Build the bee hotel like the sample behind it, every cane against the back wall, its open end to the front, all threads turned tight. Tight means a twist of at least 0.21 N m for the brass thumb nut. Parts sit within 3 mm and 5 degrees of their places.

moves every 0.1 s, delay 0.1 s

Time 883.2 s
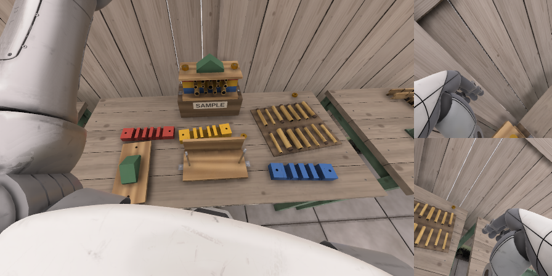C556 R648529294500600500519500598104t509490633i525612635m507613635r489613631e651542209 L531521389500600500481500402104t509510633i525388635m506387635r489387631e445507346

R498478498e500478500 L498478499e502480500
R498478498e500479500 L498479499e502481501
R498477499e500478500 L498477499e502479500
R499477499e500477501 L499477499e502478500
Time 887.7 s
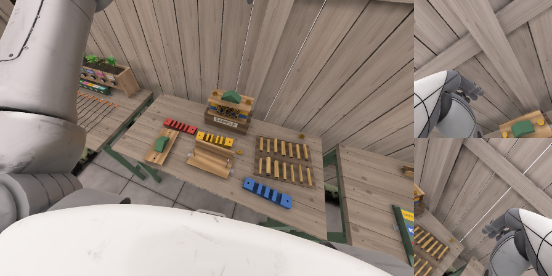C556 R648530294499600500519500598104t509490633i525612635m507613635r489613631e650542209 L531522389500600500481500402104t509510633i525388635m506387635r489387631e443506347

B494486517
hold
hold
hold
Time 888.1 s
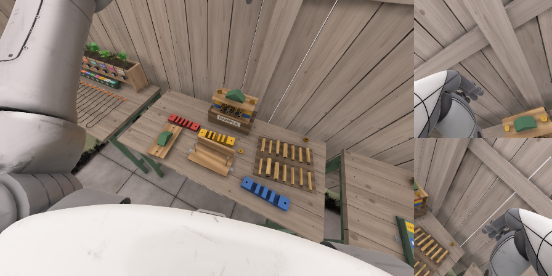C556 R647530295500600500519500598104t509490633i525612635m507613635r489613631e650542209 L531522389500600500481500402104t509510633i525388635m506387635r489387631e443506347

hold
hold
R501500497
hold
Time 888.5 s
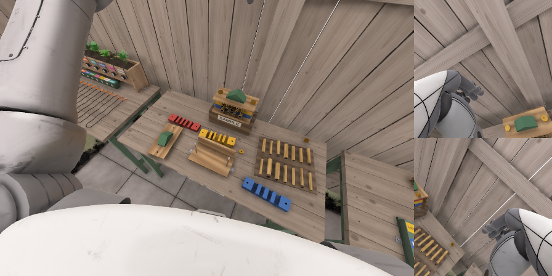C556 R648530294500600500519500598104t509490633i525612635m507613635r489613631e652543208 L531522389500600500481500402104t509510633i525388635m506387635r489387631e445506346

hold
L496499500
hold
hold
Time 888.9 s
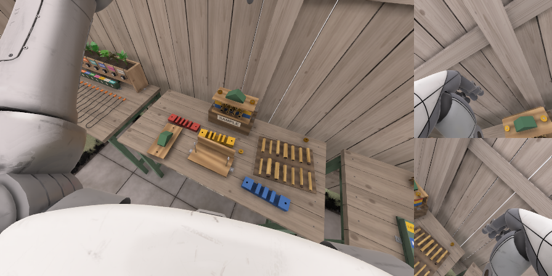C556 R648530294500600500519500598104t509490633i525612635m507613635r489613631e651542209 L531522389500600500481500402104t509510633i525388635m506387635r489387631e444506346

Li499500500m500505500r500501500
Li496500500m499530495r499519501
Li493500500m499557473r499551488
Li493500500m500557454r500567456
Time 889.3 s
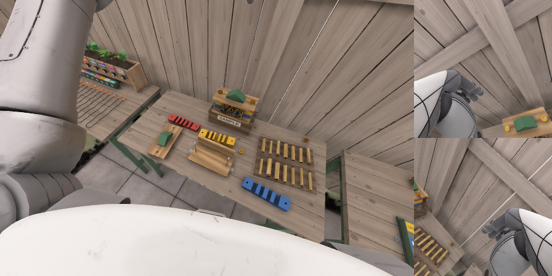C556 R648530294500600500519500598104t509490633i525612635m507613635r489613631e651543209 L531522389500600500481500402102t509510633i524387635m506396635r488391632e444506346

Lm501534452r501549446
Lm500511471r502520457
Lm501502489
Lm500501496r501501493
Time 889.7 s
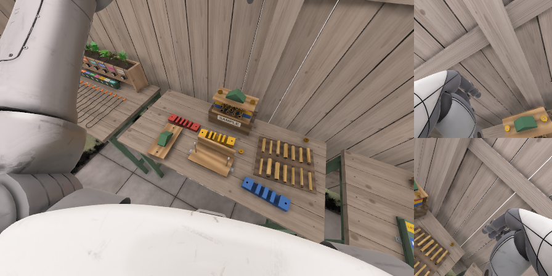C556 R648530294500600500519500598104t509490633i525612635m507613635r489613631e651542208 L531522389500600500481500402074t509510633i517388634m506452584r489457581e444506346

Lr500499495
hold
hold
Lr500500499
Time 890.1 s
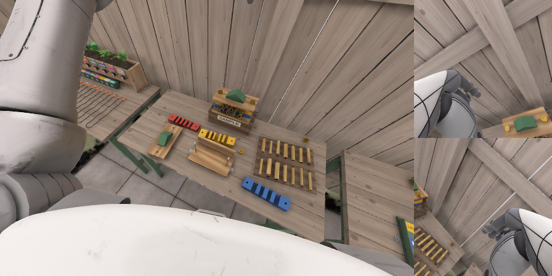C556 R648530294500600500519500598104t509490633i525612635m507613635r489613631e651543209 L531522389500600500481500402073t509510633i517388634m506453580r489456572e444506346

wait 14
Ri499500500m500496500
Ri497500500m499475496r499483501
Ri494500500m499446477r499454491
Ri493500499m500442458r500433460
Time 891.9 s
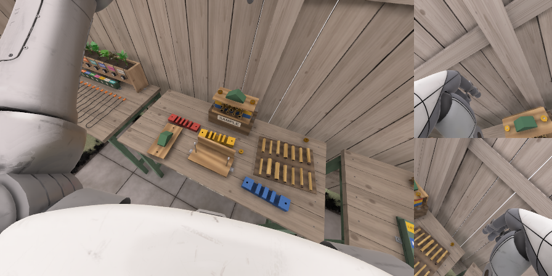C556 R648530294500600500519500598099t509490633i523612635m506597634r488604632e651542208 L531522389500600500481500402073t509510633i517388634m506453580r489457571e444506346

Rm501463453r501449443
Rm501486470r502477451
Rm501496488r501497476
Ri499500500m500498494r501500492
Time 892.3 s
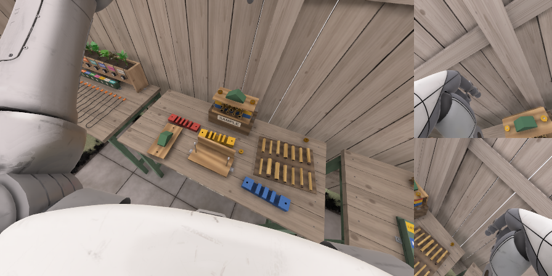C556 R648530294500600500519500598074t509490633i517612634m507548585r489543575e651543209 L531522389500600500481500402073t509510633i517388634m506453580r489457571e444506346

hold
Rr500500499
hold
R499501500
R499504502500501501500
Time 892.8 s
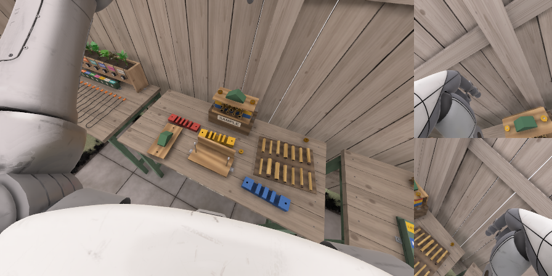C556 R648530294500600500519500598073t509490633i516612634m507547581r489543571e651543208 L531522389500600500481500402073t509510633i517388634m506453580r489457571e444506346

R500507505500502502500
R500510509500503503500e501504503
R501514511500504503500e502507507
R501519514499504504500e502509507
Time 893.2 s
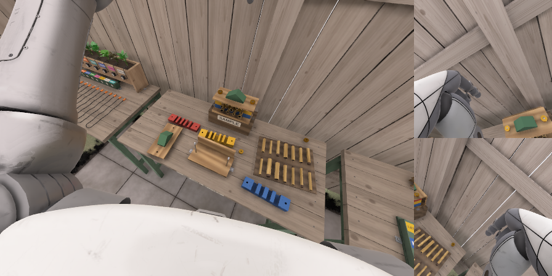C556 R649533297497600500522501598073t509490633i516612634m507547581r489543571e652543209 L531522389500600500481500402073t509510633i517388634m506453580r489457571e444506346

R500523517499505504500e501507505
R500527519500505505500e502510506
R499528521500506505500e502511508
R497533523499506506500e502512510 Le502499501
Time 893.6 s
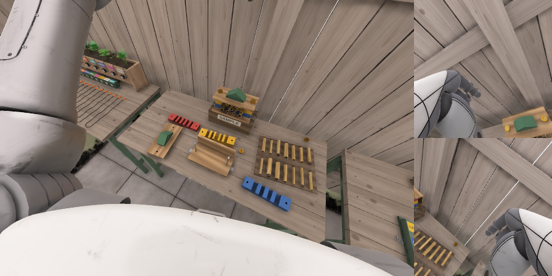C556 R649542304491600498528504596073t509490633i516612634m507547581r489543571e652546211 L531522389500600500481500402073t509510633i517388634m506453580r489457571e445506346

R495540524499506506500e502515511 Le503503500
R494541527499506506500e502515513
R491545528499506506500e501517514 Le503501500
R487549528499506507500e501517515
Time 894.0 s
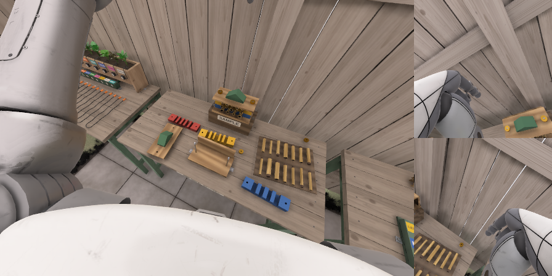C556 R648558314482598497536509593073t509490633i516612634m507547581r489543571e653552216 L531521389500600500481500402073t509510633i517388634m506453580r489457571e444505346

R482551528499505507500e500518517
R477556527498505506500e500520518
R473556528499504506500e500517519
R469556529500503506500e499519521
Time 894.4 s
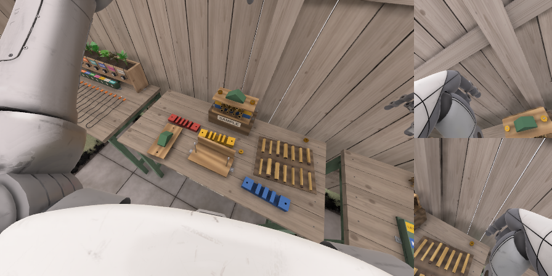C556 R641581327472596495541516590073t509490633i516612634m507547581r489543571e653560222 L531523388500600500481500402073t509510633i517388634m506453580r489457571e444506346

R466551530501501505500e498519526
R464544534504499503500e498515528
R462536538508496500500e498510530
R460524543512493498500e497507534
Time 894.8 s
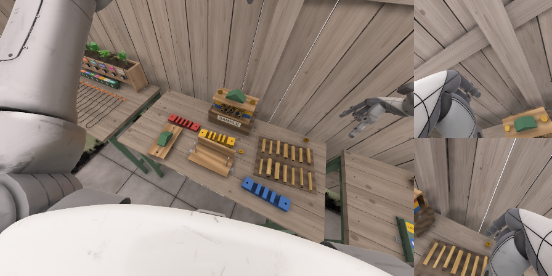C556 R628602340465594496541519589073t509490633i516612634m507547581r489543571e653565232 L531522388500600500481500402073t509510633i517388634m506453580r489457571e444506346

R458513547514490497500e496504538
R455507547516487496500e496499538
R452503544517485495500e495494539
R449500537517482494500e494491538
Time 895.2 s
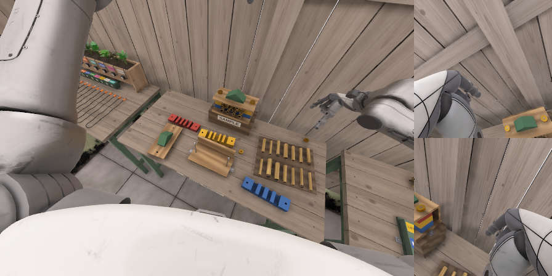C556 R612610359469595508529502596073t509490633i516612634m507547581r489543571e652566247 L531522388500600500481500402073t509510633i517388634m506453580r489457571e444506346

R447499530516480494500e493490536
R445500523515479494500e492486536
R446501515513478494500e491483535
R448503507511476494500e491481532
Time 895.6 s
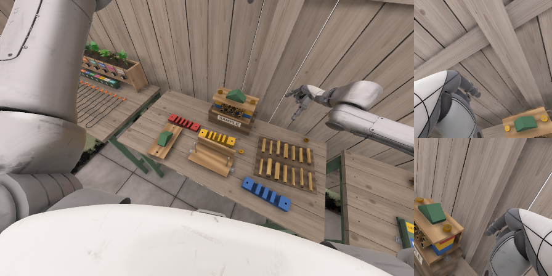C556 R591611373474594520502480598073t509490633i516612634m507547581r489543571e649561261 L531522388500600500481500402073t509510633i517388634m506453580r489457571e444506345

R451506500509475494500e490478531
R456508493507476493500e490476528
R462510487505476493500e489476527
R468512482503476493500e490475523
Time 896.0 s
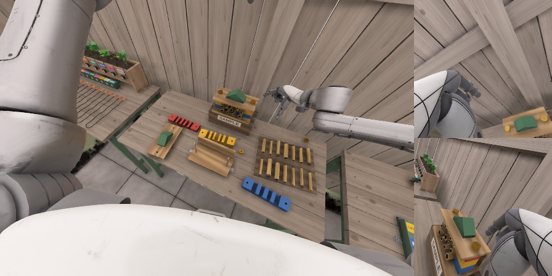C556 R572614375476594524467469589073t509490633i516612634m507547581r489543571e646552273 L531522388500600500481500402073t509510633i517388634m506453580r489457571e445506345

R475513478501477492500e489474521
R482514475499478492500e489473519
R488513474498479492500
R494514473497481492500
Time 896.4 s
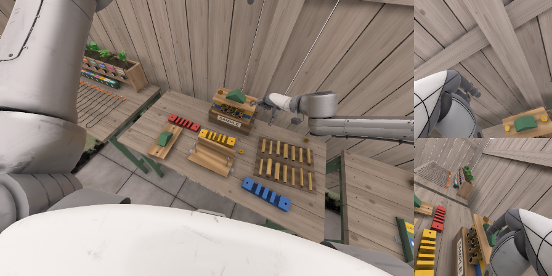C556 R561620366479596519437472573073t509490633i516612634m507547581r489543571e642542281 L531523388500600500481500402073t509510633i517388634m506453580r489457571e445506345

R499512474496483492500
R504511474496485492500
R507509476495487492500e489478511
R508508478495488493500
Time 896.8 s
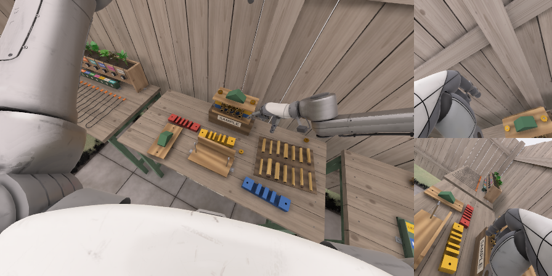C556 R561625356487599511419483556073t509490633i516612634m507547581r489543571e639532284 L531522388500600500481500402073t509510633i517388634m506453580r489457571e445506345

R508507481495490494500
R507505484496492495500
R507503487497494496500
R505502491498496497500
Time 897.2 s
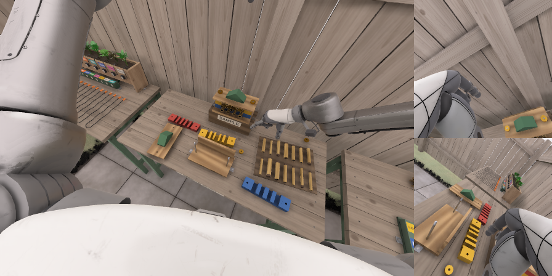C556 R565628347494600503411494544073t509490633i516612634m507547581r489543571e636525286 L532522388500600500481500402073t509510633i517388634m506453580r489457571e445506345

R503500494498498498500
R500500497499499498500
hold
R498499499
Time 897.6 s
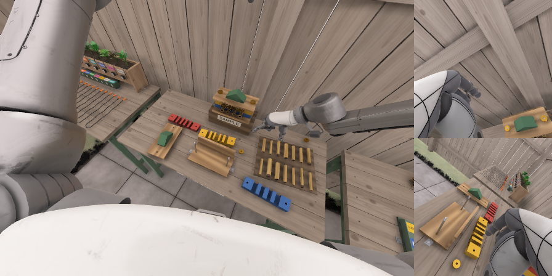C556 R568629345498600501409497541073t509490633i516612634m507547581r489543571e635523287 L531522388500600500481500402073t509510633i517388634m506453580r489457571e445506345

hold
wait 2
R498498498
hold
R498498498
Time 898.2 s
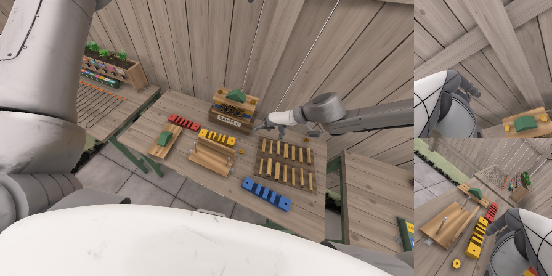C556 R567629345498600501409498541073t509490633i516612634m507547581r489543571e635522287 L531522388500600500481500402073t509510633i517388634m506453580r489457571e445506345

hold
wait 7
R501504501t500503501i500497501
R503510502t500504501i500495502
R505513503500499501500t500504501i500493502
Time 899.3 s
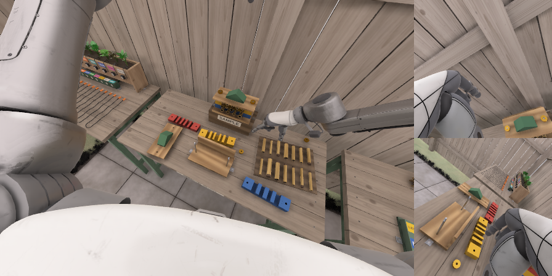C556 R568630345498600501409498541073t509490633i516612634m507547581r489543571e635523287 L531522388500600500481500402073t509510633i517388634m506453580r489457571e445506345

R505512503t500512503i500485503m500500498r500501498
R505512503t500501500i500497500m500501500r500501500
R504512503t500502499i500499499
R504511503i500503498m500500501r500500501
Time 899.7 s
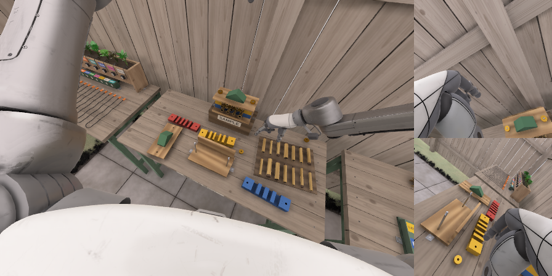C556 R570635346497600501408497540058t510499635i516599637m507547580r489544570e636528288 L532522388500600500481500402073t509510633i517388634m506453580r489457571e445506345

R505511503t501503499i500499499
R505512503t501506499i500496500
R505512503501499500500t501504500i500495500 L499502497t500498501i499502501
R505512503t501504500i500495500 L503516488500501500500t500499500i499501500
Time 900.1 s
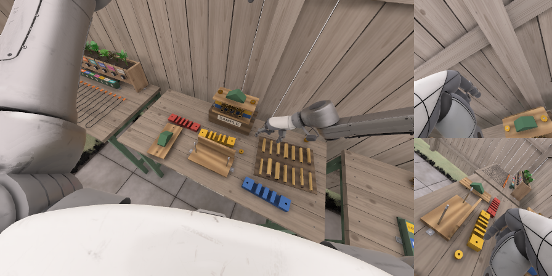C556 R573641348497600501408497540058t510500634i516601635m507547581r489544571e637533288 L531522388500600500481500402073t509510633i517388634m506453580r489457571e445506345

R505512503t501504500i500495500 L508532477500502500500t500498501i499502501
R504512503i500495500 L511544470500503500500
R504511503t501504500i500495500 L513549466500503500500t500499500i500502501
R505512503t501504500i500495500 L513551465500503500500t500499500i501503501
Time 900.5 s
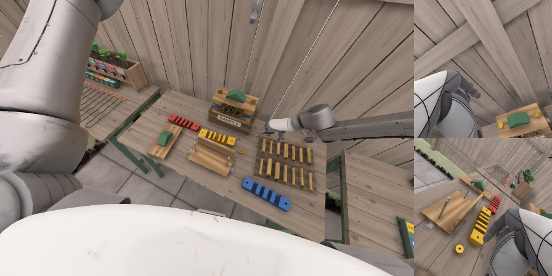C556 R575646350497600501408497539049t511505634i516594635m507547581r489544571e637538289 L535534381500600500478500402070t509508634i516389635m506453580r489457571e444511348

R505512503t501505500i500495500 L514551465500503500500t500499500e507524507
R505512503500499500500i500495500 L514551465500503500500t500496501i500503501
R505511503t501505500i500495500 L513550465500503499500t500486502i500512502m500500498r500500498
R504512503i500495500 L513551465500503499500t501497500i500502500m501500500r499500500
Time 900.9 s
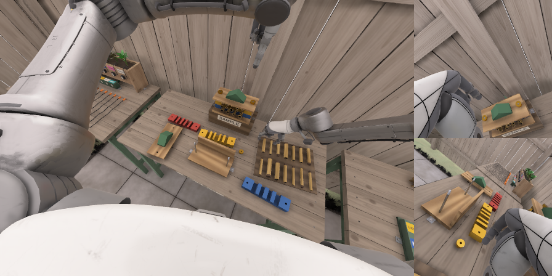C556 R578652352497600501408497539041t512510634i516588635m507547581r489544571e637543290 L541555367500600501475501403067t509506634i517393636m506453580r489457571e446522350

R504512503t501504500i500495500 L513551466500503500500t499494501i500506501m500500499r500500499
R505512503t501506500i500495500 L514551465500503500500t500482501i501518501m500500498r500499498
R505511503t501509500i500495500 L514550465500503500500t500502499i500498499m500500501r500500501e521530501
R505511503t501509500i500495500 L514550465500504500500t499503499i500496499m500500501r500500501e522529499
